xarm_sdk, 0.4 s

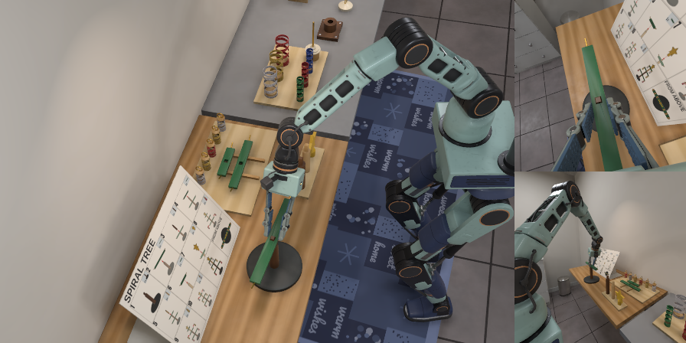R 583 327 969, 16 48 -86, 94 -33 -1, 27. Base. Camera 540 1231 2435, 5 -60 -80, -100 -2 -5
arm.set_servo_cartesian([582.9, 326.7, 969.2, -179.6, -30.2, 70.5])
arm.set_gripper_position(168)
base.move(0.0, 0.0, 0.0)

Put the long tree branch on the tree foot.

arm.set_servo_cartesian([583.1, 326.8, 957.4, -179.8, -30.2, 70.0])
arm.set_gripper_position(0)
base.move(0.0, 0.1, 0.0)
